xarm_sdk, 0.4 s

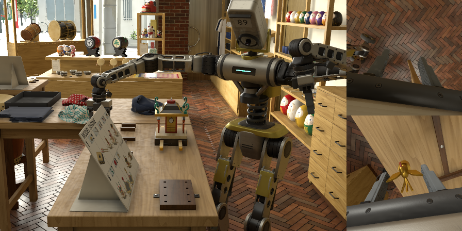R 480 -549 109, 0 0 -100, -49 87 0, 67. L 379 416 327, -9 24 -97, 94 35 0, 60. Base. Camera 1743 910 640, -76 -61 -24, -63 78 2
right.set_servo_cartesian([479.9, -549.3, 109.4, -179.8, 0.1, -150.4])
right.set_gripper_position(517)
left.set_servo_cartesian([378.9, 415.6, 327.1, -179.9, -14.6, 110.2])
left.set_gripper_position(462)
base.move(0.0, 0.0, 0.0)

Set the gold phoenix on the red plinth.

right.set_servo_cartesian([478.9, -549.1, 110.4, -179.6, 0.2, -150.5])
right.set_gripper_position(440)
left.set_servo_cartesian([378.4, 415.7, 327.0, -180.0, -14.5, 110.2])
base.move(-72.5, 7.9, -12.3)
